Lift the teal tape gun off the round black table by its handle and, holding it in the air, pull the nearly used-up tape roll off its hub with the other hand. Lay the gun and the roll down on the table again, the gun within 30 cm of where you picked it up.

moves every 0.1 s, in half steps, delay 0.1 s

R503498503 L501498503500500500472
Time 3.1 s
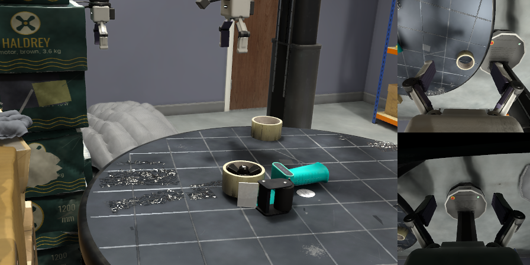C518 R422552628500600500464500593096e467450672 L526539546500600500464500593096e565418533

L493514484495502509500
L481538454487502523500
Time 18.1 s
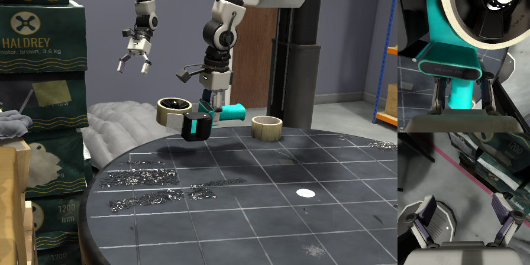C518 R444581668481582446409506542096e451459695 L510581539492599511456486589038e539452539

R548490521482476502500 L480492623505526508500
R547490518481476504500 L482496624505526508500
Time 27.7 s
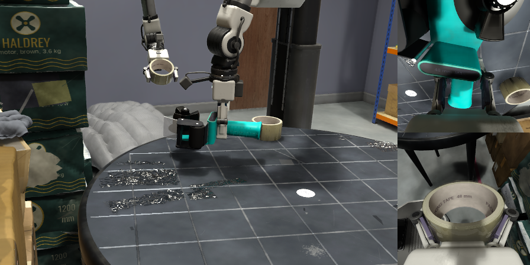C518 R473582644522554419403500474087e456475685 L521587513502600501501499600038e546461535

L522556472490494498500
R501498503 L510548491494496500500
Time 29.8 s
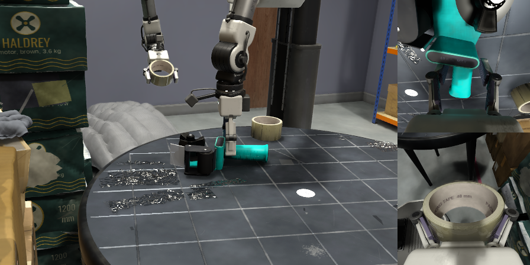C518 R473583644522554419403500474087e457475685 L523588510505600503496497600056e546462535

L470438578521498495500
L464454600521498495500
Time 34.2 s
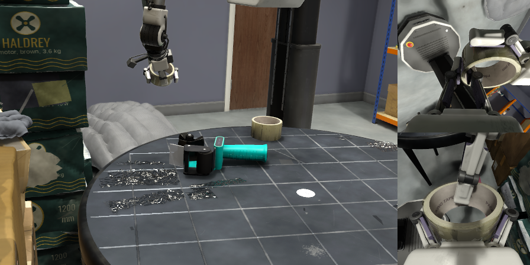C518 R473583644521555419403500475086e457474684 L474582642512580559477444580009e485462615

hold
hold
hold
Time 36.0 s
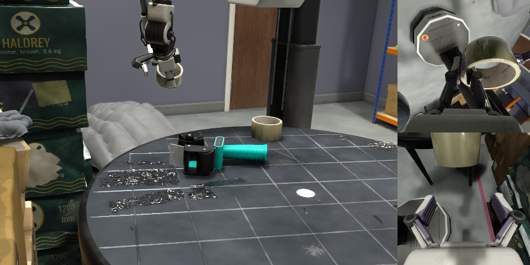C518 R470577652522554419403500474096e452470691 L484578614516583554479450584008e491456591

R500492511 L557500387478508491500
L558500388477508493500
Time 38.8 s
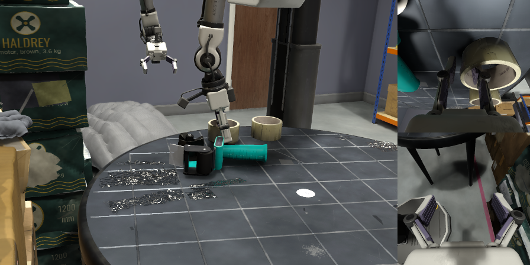C518 R470577653522554419403500474096e452469693 L523597541526597500490503599041e522466547

hold
hold
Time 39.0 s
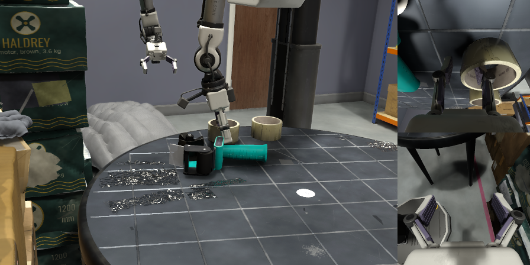C518 R470576653522554419403500474096e452469693 L523596541526597500490503599041e522466547

L503496503
L504484501
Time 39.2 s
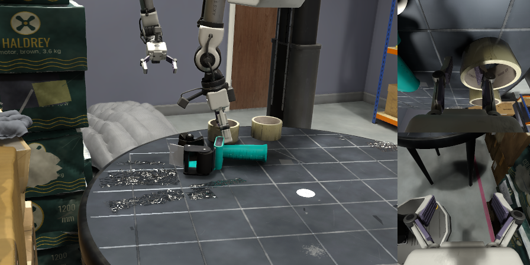C518 R470576653522554419403500474096e452469693 L523596541526597500490503599041e522466547

L504464501
L501442503
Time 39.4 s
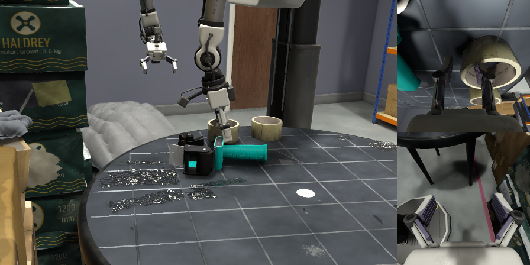C518 R470577653522554419403500474096e452469693 L524594541526597500489503599041e524464546

L500424504
L500418504
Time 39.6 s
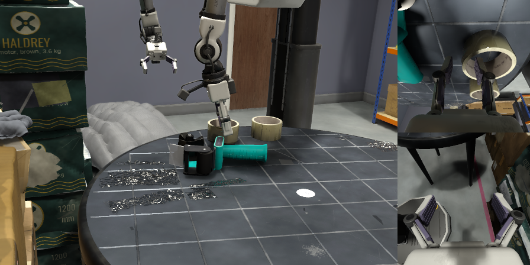C518 R470577653522554419403500474096e452469693 L523587541526597500490503599041e527458545

L501418503
L503432503
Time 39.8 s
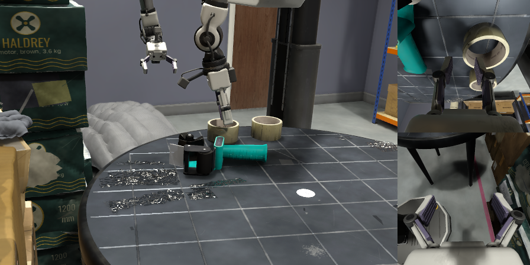C518 R470576653522554419403500474096e452469693 L523580541525597500490503599041e532451543

L504446501
L504468501
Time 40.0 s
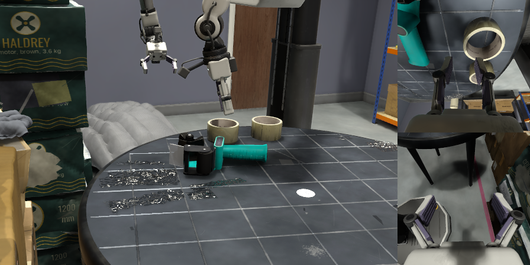C518 R470576653522554419403500474096e452469693 L523574541525597500490503599041e535447542

L503484503
L503494503
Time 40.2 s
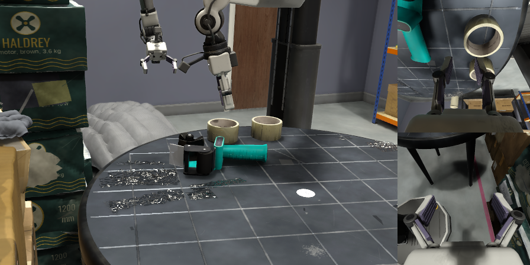C518 R470576653522554419403500474096e452469693 L524573541526597500490503599041e537446542

hold
hold
hold
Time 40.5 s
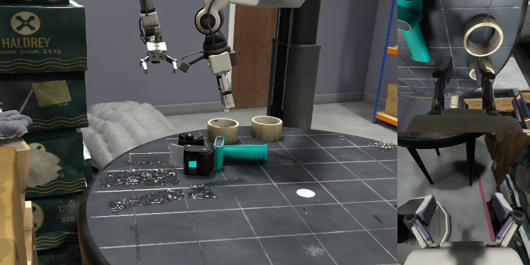C518 R470576653522554419403500474096e452469693 L524572541526597500489503599041e537446542

hold
L502498505
L502496505
hold
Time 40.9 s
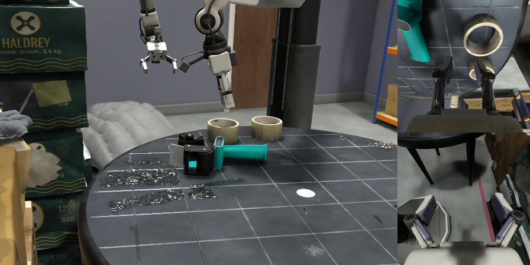C518 R470576653522554419403500474096e452469693 L524572541526597500490503599041e536446542

hold
hold
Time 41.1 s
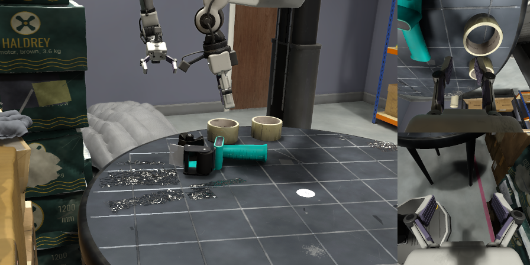C518 R470576653522554419403500474096e452469693 L524572541526597500490503599041e537445542

hold
hold
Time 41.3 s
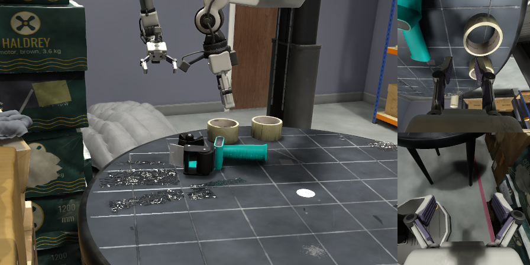C518 R470576653522554419403500474096e452469693 L524572541526597500490503599041e537445542

hold
hold
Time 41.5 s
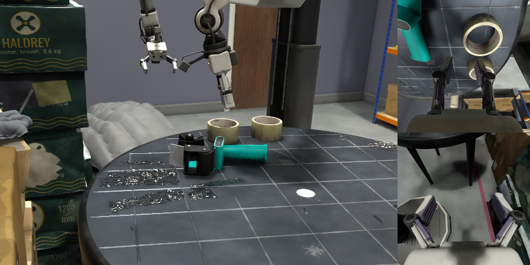C518 R470576653522554419403500474096e452469693 L524572541526597500490503599041e537445542

hold
hold
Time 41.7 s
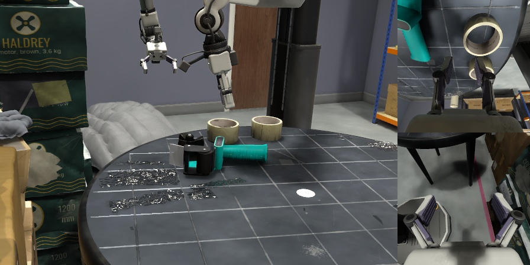C518 R470576653522554419403500474096e452469693 L524572541526597500490503599041e537445542

done
